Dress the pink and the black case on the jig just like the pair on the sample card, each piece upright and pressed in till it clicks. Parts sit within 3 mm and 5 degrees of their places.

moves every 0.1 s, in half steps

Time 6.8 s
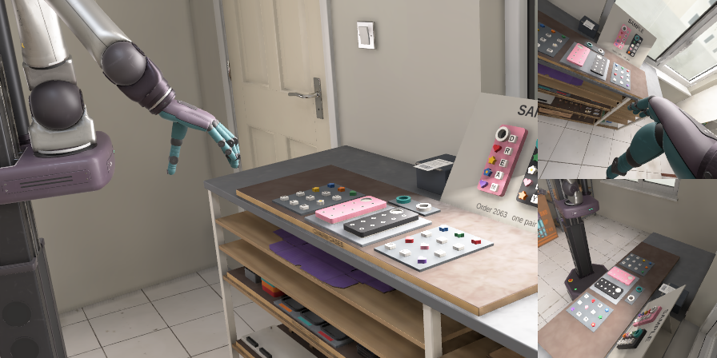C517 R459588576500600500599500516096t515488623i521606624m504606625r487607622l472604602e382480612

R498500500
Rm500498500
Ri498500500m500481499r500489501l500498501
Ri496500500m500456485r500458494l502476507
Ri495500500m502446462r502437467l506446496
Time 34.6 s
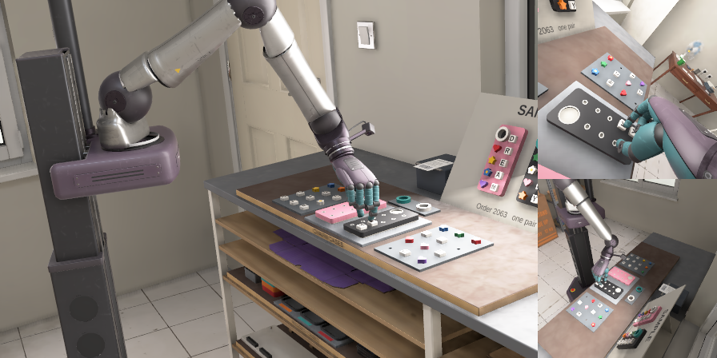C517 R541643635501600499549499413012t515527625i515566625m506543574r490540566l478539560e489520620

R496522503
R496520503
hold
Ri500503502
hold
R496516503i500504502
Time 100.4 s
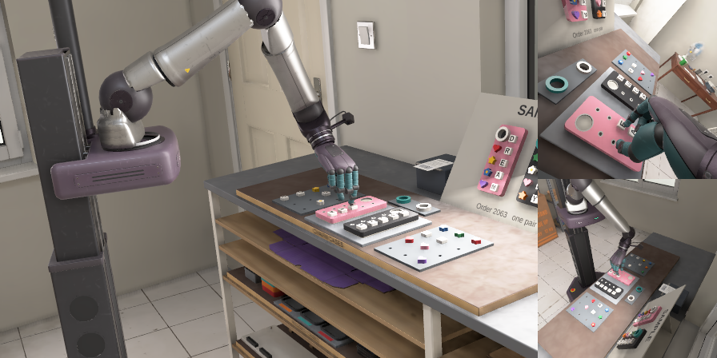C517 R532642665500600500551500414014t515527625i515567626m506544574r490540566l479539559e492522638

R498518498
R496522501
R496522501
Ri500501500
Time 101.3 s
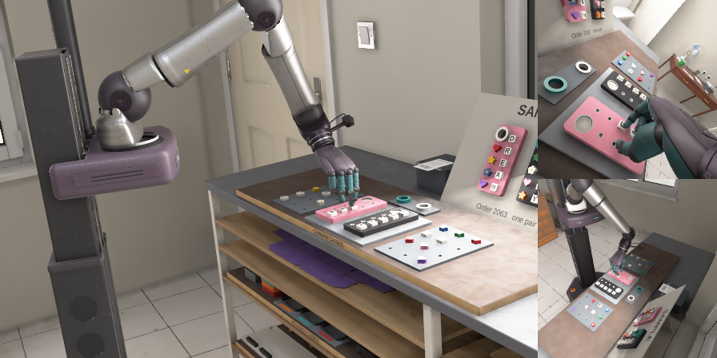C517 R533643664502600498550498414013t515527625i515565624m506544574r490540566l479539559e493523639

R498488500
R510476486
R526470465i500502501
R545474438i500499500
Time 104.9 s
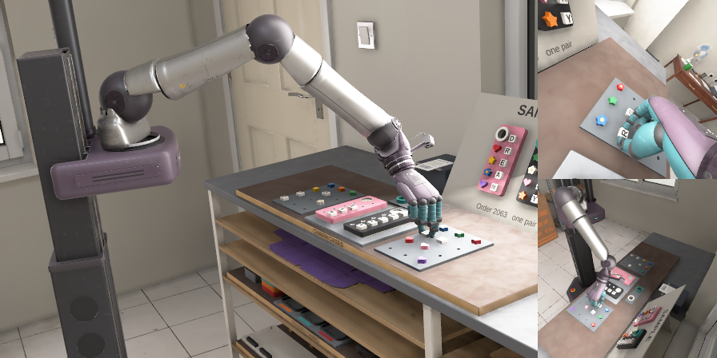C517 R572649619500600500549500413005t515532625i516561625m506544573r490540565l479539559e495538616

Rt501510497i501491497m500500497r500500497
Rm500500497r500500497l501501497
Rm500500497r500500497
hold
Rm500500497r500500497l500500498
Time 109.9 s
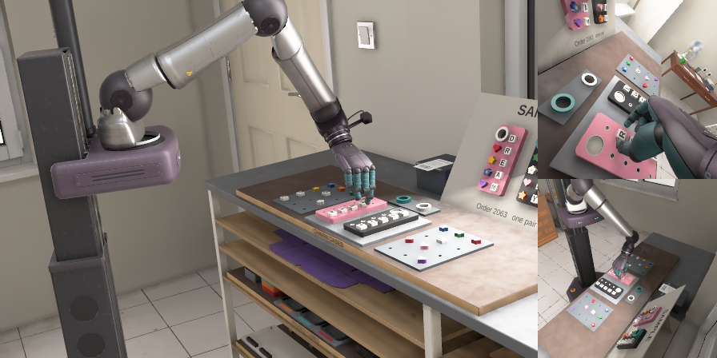C517 R542642665500600500548500412013t515527625i515566626m507543574r490541565l479540558e494525638

R487484519
R490492512l500499501
hold
hold
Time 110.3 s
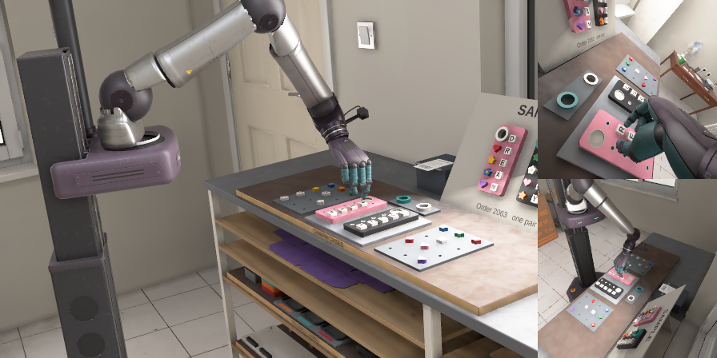C517 R541640668500600500548500412013t515527625i515566626m507543574r490541566l478539560e493524639

hold
R491502504
R485506507
R485512507
R493514503
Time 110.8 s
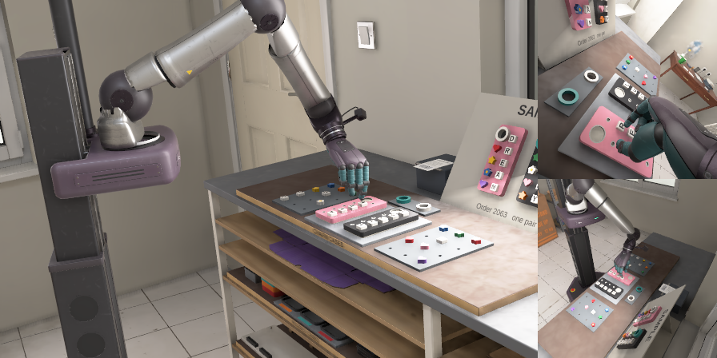C517 R539641669500600500548500412013t515527625i515566626m507543574r490541566l478539560e493524640

R498514500
R500514498
R498518498
R498522500i500501500
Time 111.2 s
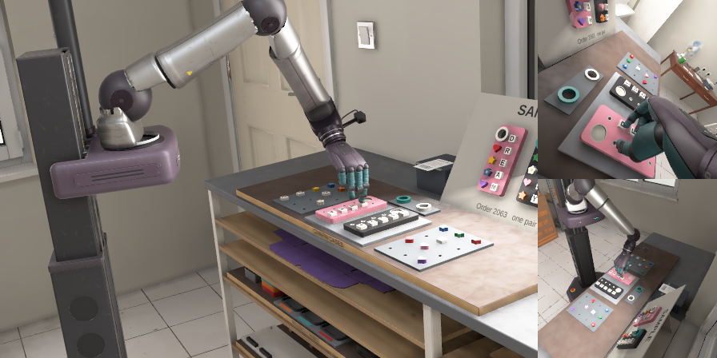C517 R539643669500600500548500412012t515527625i515565625m507543574r490541566l478539560e494526640

R496522501
R496520503
R496520503i500503502
Ri500504502
hold
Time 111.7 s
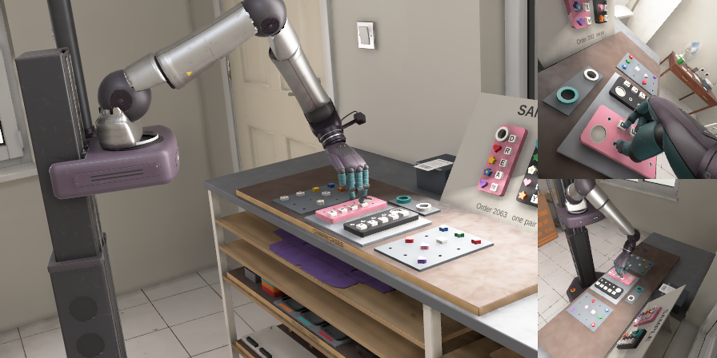C517 R539643668501600499547498412011t515527625i515564625m507543574r490541566l478539560e494526641

R496518503i500505502
R496504503i500506502
R493488505
R479478516
R457470533i500504501
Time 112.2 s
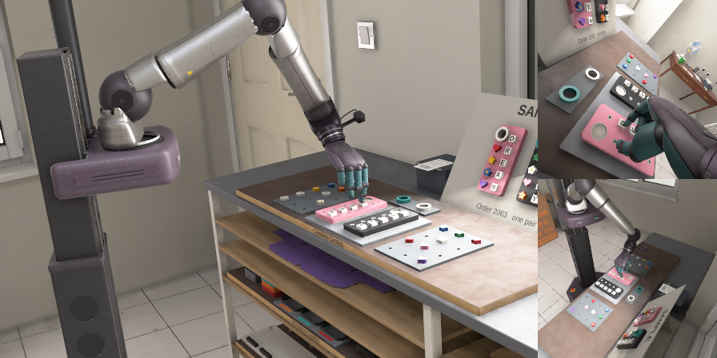C517 R538642670500600500548500412014t515527625i515569626m507543574r490541566l478539560e494525641

R429472554i500498500
R408484571i500497499
R396494583
R392498586500498500500
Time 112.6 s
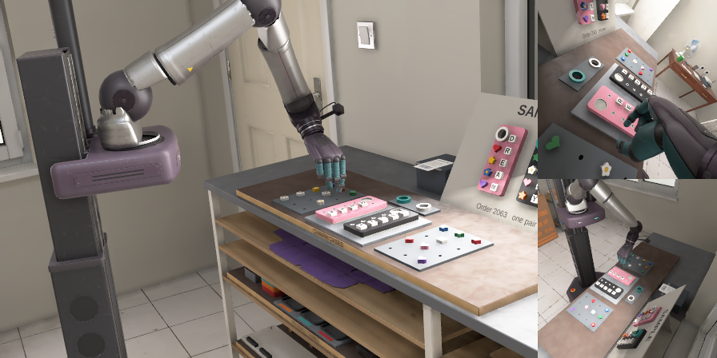C517 R527638679500600500548500412013t515527625i515567626m507543574r490541566l478539560e491521647

R392498586
R394500583
R394508583
R399518578
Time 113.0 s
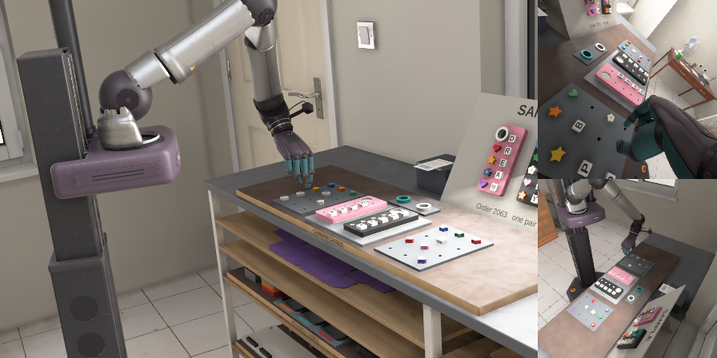C517 R508638694501600500548500412013t515527625i515567626m507543574r490541566l478539560e489522660

R422536560
R450548538
R477540517
R491522506
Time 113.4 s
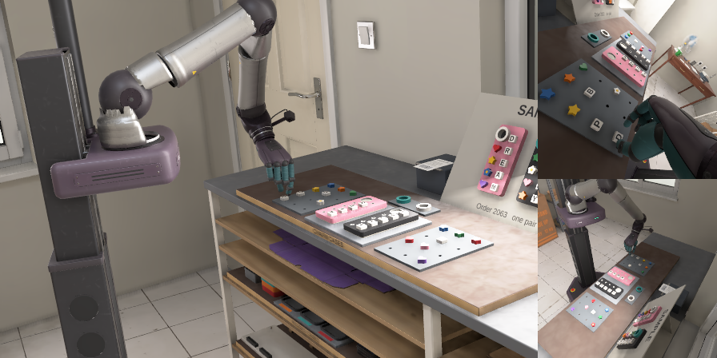C517 R495646705500600500548500412013t515527625i515567626m507543574r490541566l478539560e489529670

hold
hold
hold
R498508498
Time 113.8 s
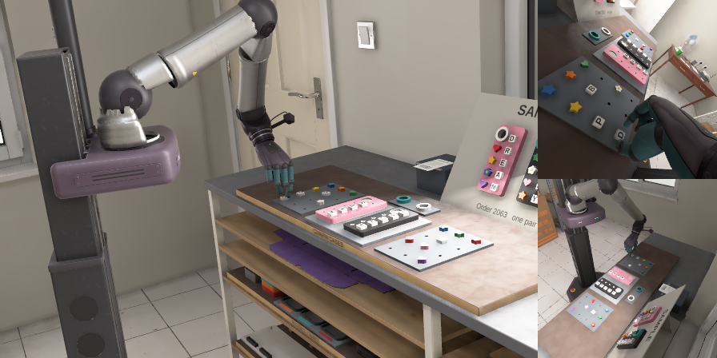C517 R495647705500600500548500412013t515527625i515567626m507543574r490541566l478539560e489529670

R498518498
R498520500
R498514500e507518503
hold
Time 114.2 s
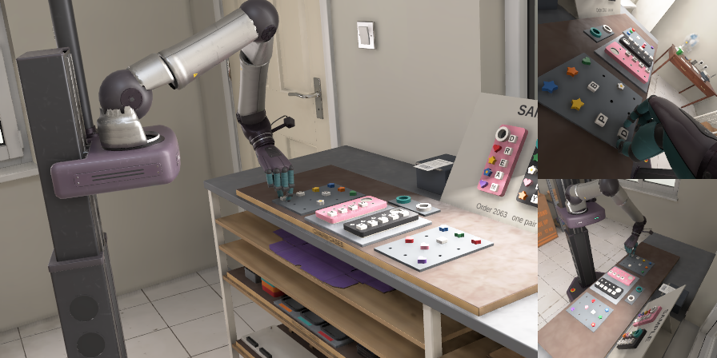C517 R495649705500600500548500412013t515527625i515567626m507543574r490541566l478539560e489532671

hold
hold
Rt500506500i500495500
hold
Ri500494500
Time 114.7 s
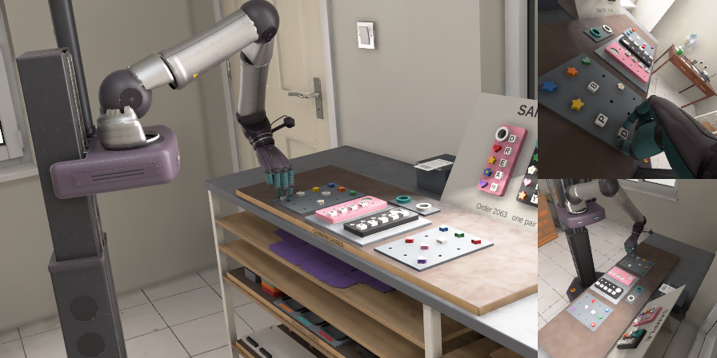C517 R495649705500600500548500412011t515529625i515566626m507543574r490541566l478539560e490532671

Rt500506500i501492500
Rt500501499i501492499
Rt500500499i501490499
Rt500503499i501493499
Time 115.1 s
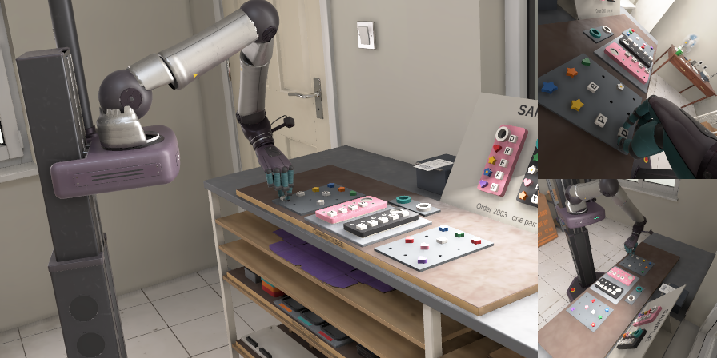C517 R495649705501600500548499412006t515531625i515562627m507543574r490541566l478539560e490532671

Rt501509498i502491497m500500499r500500499l501501499
Rt501513497i502488496m500500497r500500497l501500497
Rl501500497
Rm500500497r500500497l501500497
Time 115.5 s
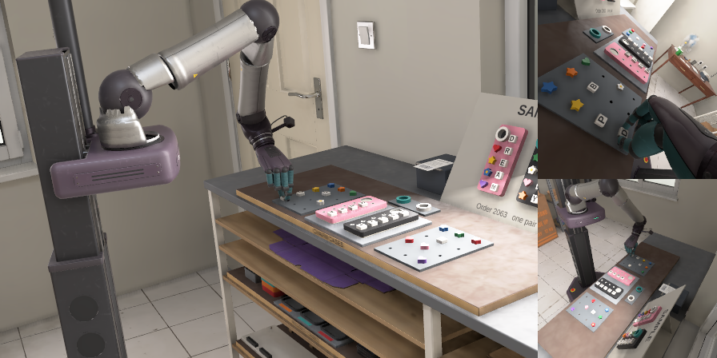C517 R495649705501600500548499412004t515533625i515561626m507544572r490541564l479539557e490532671

Ri502487496m500500497r500500497l501500497
Rm500500497r500500497
Rm500500497r500500497l500500498
hold
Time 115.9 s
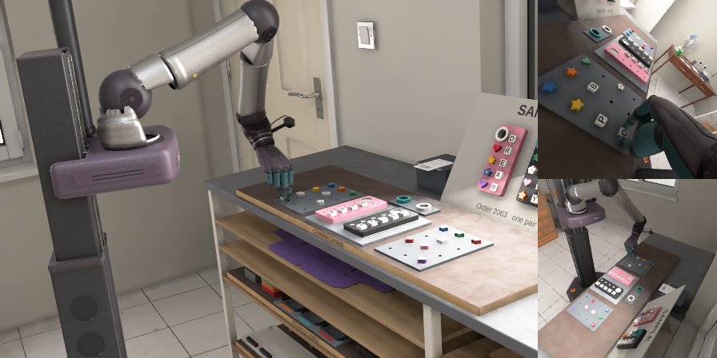C517 R495649705501600500548499412004t515533625i515561626m507544568r490540560l479539554e490532671

Rm500500497r500501497l500501498
R498502498
R496494499m500500497l500501498
R497482496r499501498l500501499
R505460493
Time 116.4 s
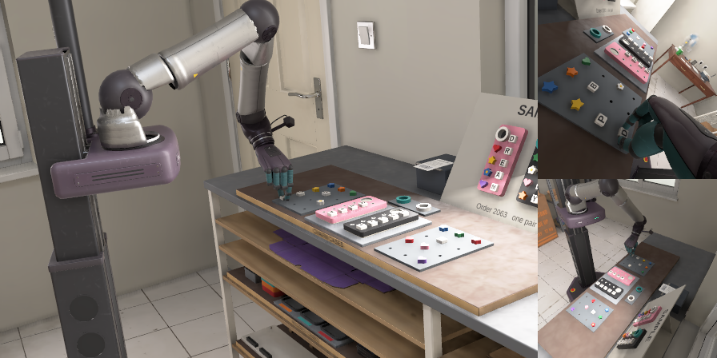C517 R495649705500600500548500412004t515533625i516561626m507544564r490541557l479541552e490532671

R517444484i502488496m500501498r500501499l500501499
R546444465
R573456445
R595474431
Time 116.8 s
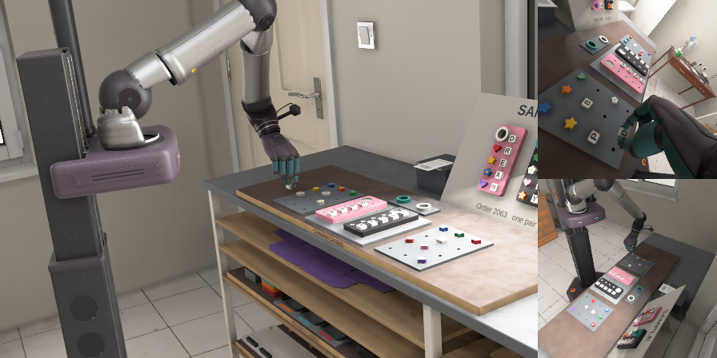C517 R501640701500600500548500413005t515533625i516561626m507545562r490542556l478541551e489524663

R602488426
R604496425
R606498425
R606498425
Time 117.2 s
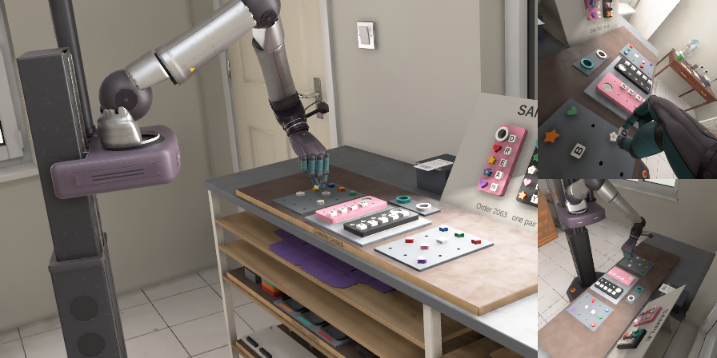C517 R520638688500600500548500412005t515533625i516561626m507545562r490542556l478541551e491523652

R605498423
R603498423
R600502426
R584508437
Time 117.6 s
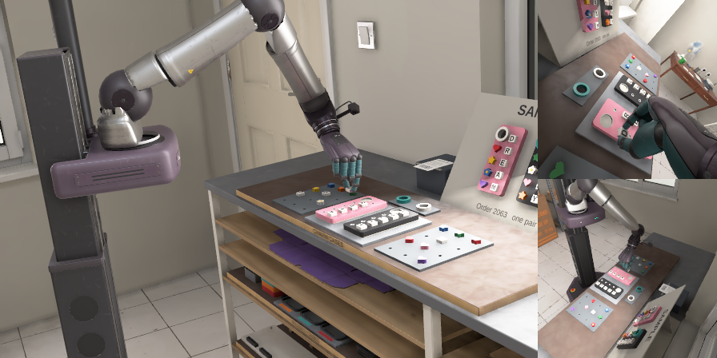C517 R536638677500600500548500412005t515533625i516561626m507545562r490542556l478541551e493524643

R566516451
R539520470t502511497r499501499
R519520484
R507514495
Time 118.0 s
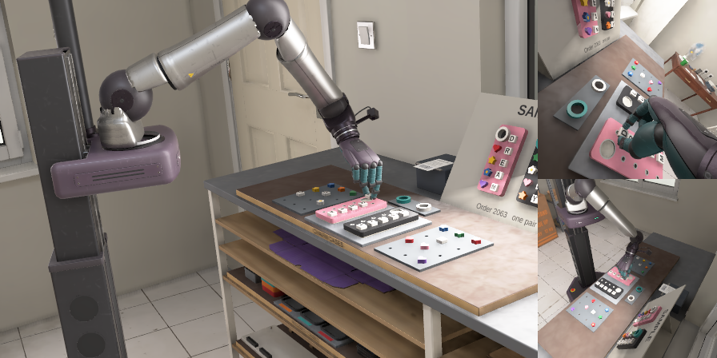C517 R548642669500600500548500412005t515533625i516561626m507545562r490543556l478542551e495528640

hold
hold
hold
R498502498
R500504498
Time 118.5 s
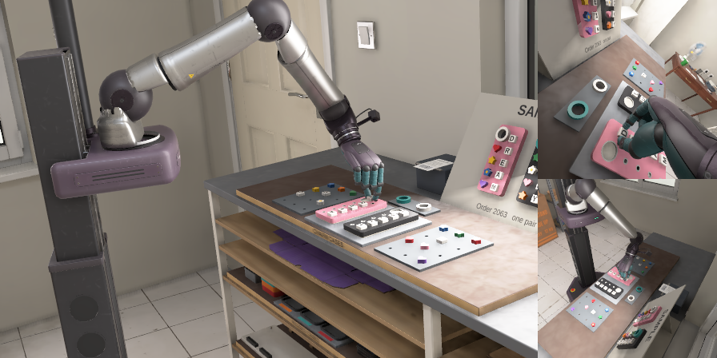C517 R548643669500600500548500413005t515533625i516561626m507545562r490543556l478542551e495529640

R502508498
R500508498
hold
hold
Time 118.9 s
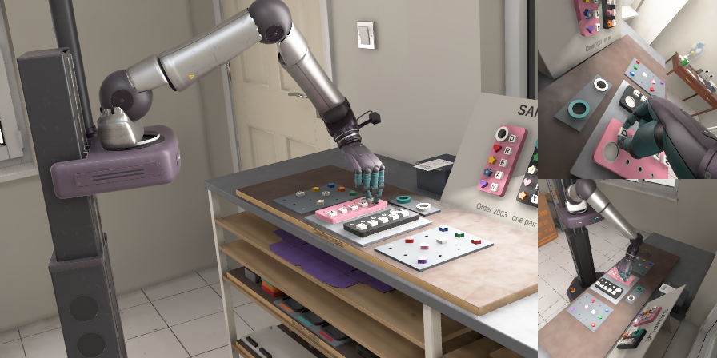C517 R549644669500600500548500413005t515533625i516560626m507545562r490543556l478542551e496530641

hold
R499500496
R501500494
R501498496
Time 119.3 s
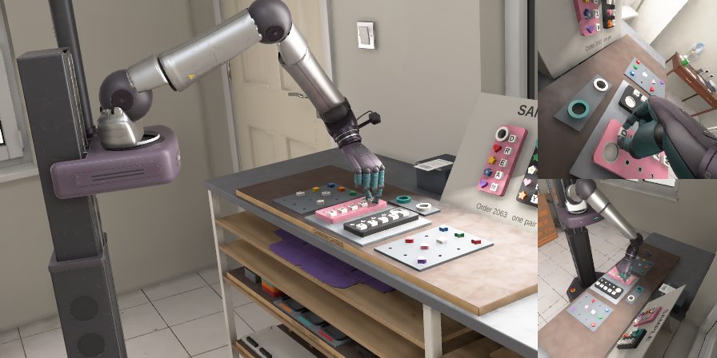C517 R549644668500600500548500413005t515533625i516560626m507545562r490543556l478542551e496530640

R502498500
R498498502
R496498503
R494498501
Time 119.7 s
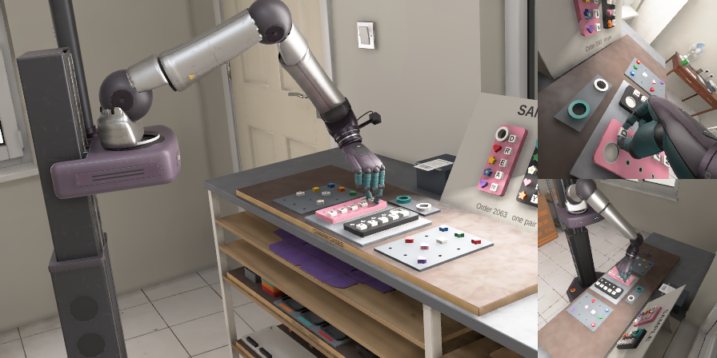C517 R549644669500600500548500412005t515533625i516560626m507545562r490543556l478542551e496530641

R496498499
R495498495
R497498494
R499498494
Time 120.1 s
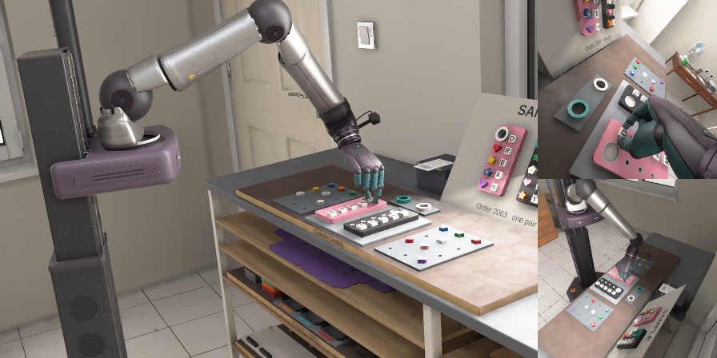C517 R548644668500600500548500413005t515533625i516560626m507545562r490543556l478542551e496530640

R501498496
R502500498
R500502500
R498502500
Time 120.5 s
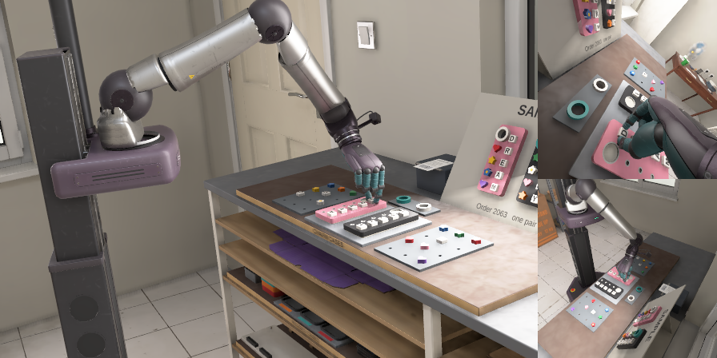C517 R549644668500600500548500413005t515532625i516560626m507545562r490543556l478542551e496530640

hold
hold
Rt502509498i501492498
Rt500503499i500497499
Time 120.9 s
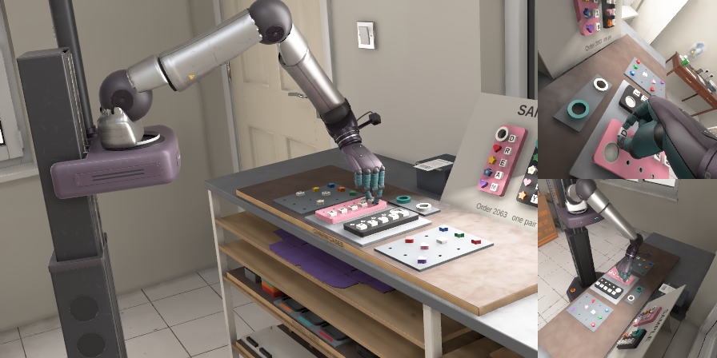C517 R549645668500600500548500412005t515533625i516560626m507545562r490543556l478542551e496530641

Rt500499500i500501500
Rt500497500i500503500
Rt500495500i500505500
Rt500494499i500506499m500499505r500498504l500499504
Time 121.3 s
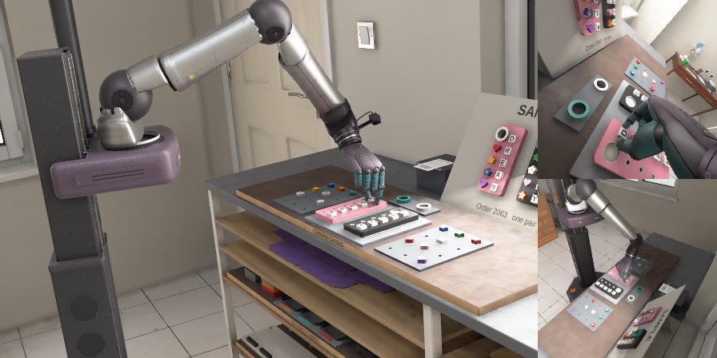C517 R549645668500600500548500413010t515529625i516564626m507545562r490543556l478542551e496530641

Rt500497499i500503499m500499504r500499504l500499503
Rt499500500m500498508r500498507l501498505
Rt500501500m499499507l500500503
Ri499499500m499500506r500500503l500500503
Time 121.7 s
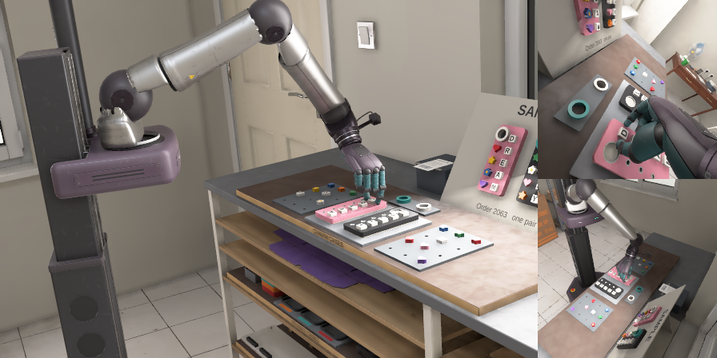C517 R549645668500600500548500413013t515526624i516567625m507543569r490541562l478540555e496530641

Rm500500502r500500502l500500502
Rm500501502r500500502
R498494498l501500501
R498482498r500500502l501500501
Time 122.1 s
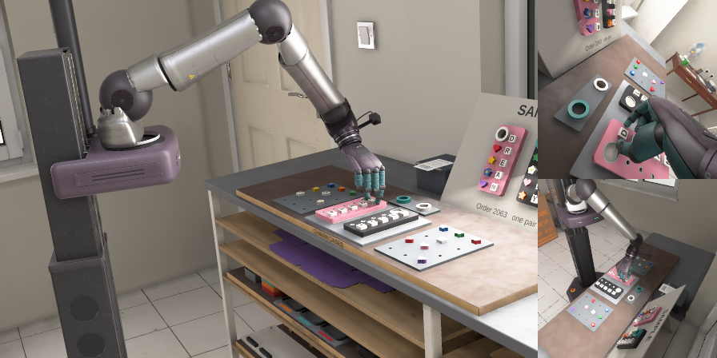C517 R549644668500600500548500413013t515527624i515567625m506543574r490541565l478540558e496530641

R498472500
R492472510
R485480517l500499501
R487488517
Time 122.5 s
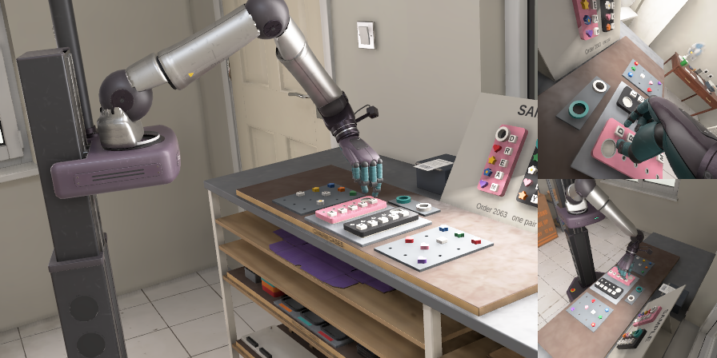C517 R547640671500600500548500413013t515527624i515567625m506544574r490540566l478539559e495528641

hold
hold
hold
R492504502
R489508506
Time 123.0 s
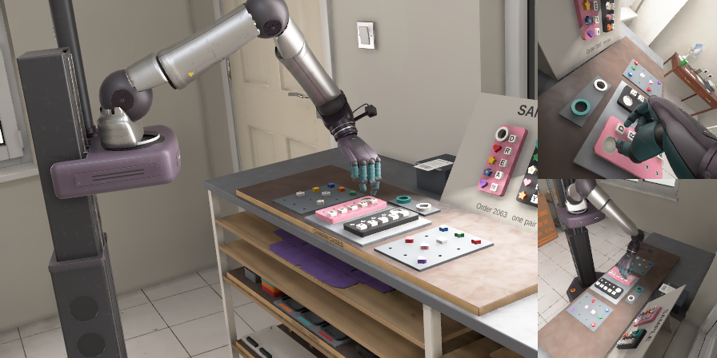C517 R547640672500600500548500413013t515527624i515567625m506544574r490540566l478539560e495527641

R489514506
R493514503
R496514499
R498514498
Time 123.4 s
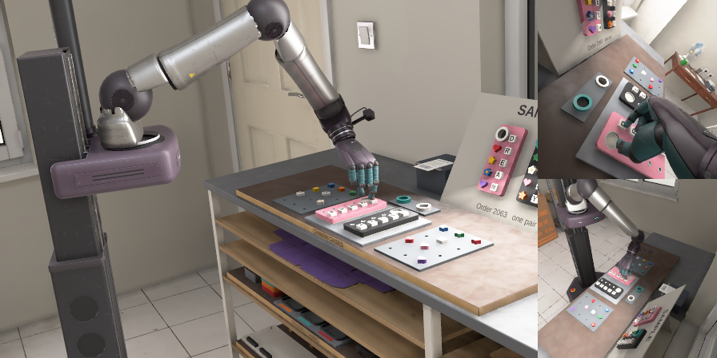C517 R546642672500600500548500412013t515527624i515566625m506544574r490540566l478539560e495529642

R498518498
R498522498
R498524500
Ri500502501
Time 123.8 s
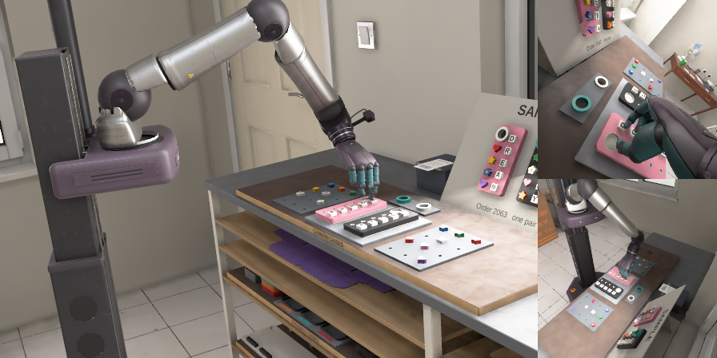C517 R546643672501600499548498412011t515527624i515564624m506544574r490540566l478539560e496530643

hold
R496520503503500504500i500504502
Ri500505502
hold
R494518503i500506502
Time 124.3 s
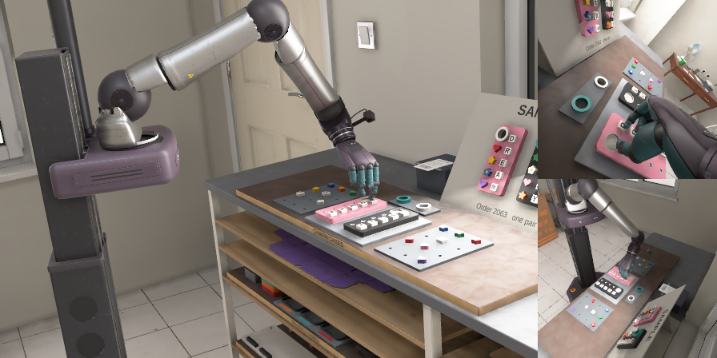C517 R546643672502600499548498412011t515527624i515563624m506544574r490540566l478539560e496530643

R496504503i500507502
R496488503
R499470494i499507502
R501456482
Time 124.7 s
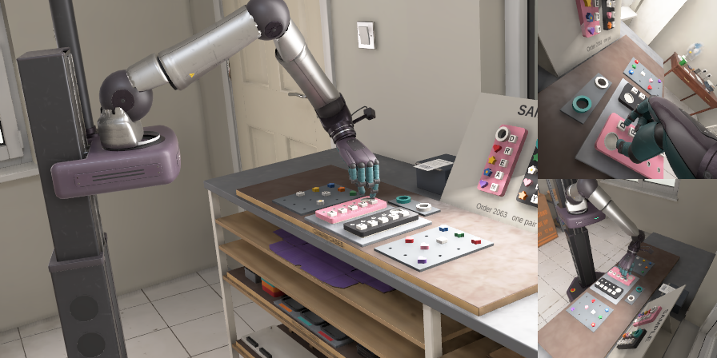C517 R546641672500600500548500412015t515527624i515571627m506544574r490540566l478539560e495528643

R501460463i500498499
R505476450i500495499
R505492460
hold
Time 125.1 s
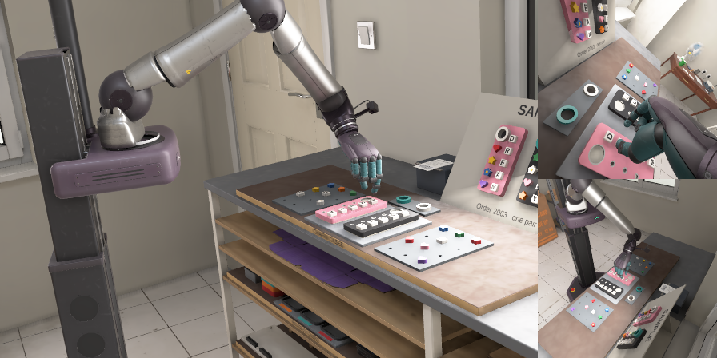C517 R547637665500600500548500412013t515527624i515567626m506544574r490540566l478539560e493524637

hold
R498498498
hold
hold
Rt500496501i500506501m500500504
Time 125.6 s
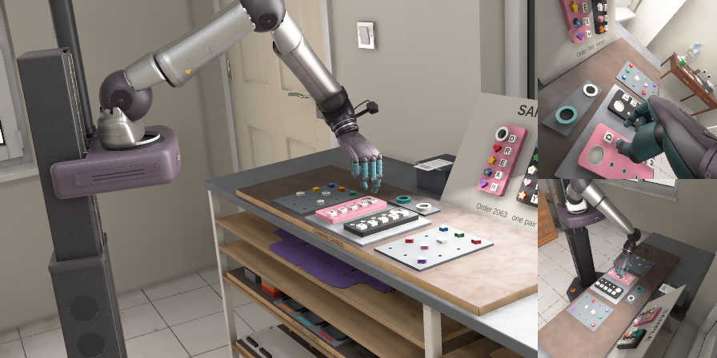C517 R547636665500600500548500412013t515527624i515567626m506544574r490540566l478539560e493523637

Rt500484502i501518502m499502520
Rt500471501i504529500m498523541
Rt500468498i506530498m497555544
Rt500477497i506520497m501553527
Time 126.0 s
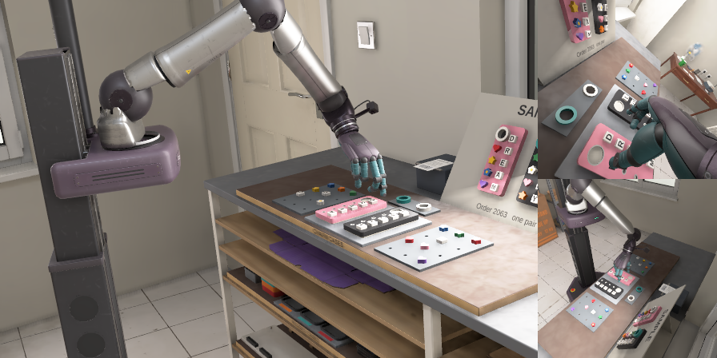C517 R547636665500600500548500412067t515500626i519596626m504567618r490540566l478539560e493523637

Ri505510498m502537507
Rm502516500
hold
R499500494t500504501i500495501m500493500
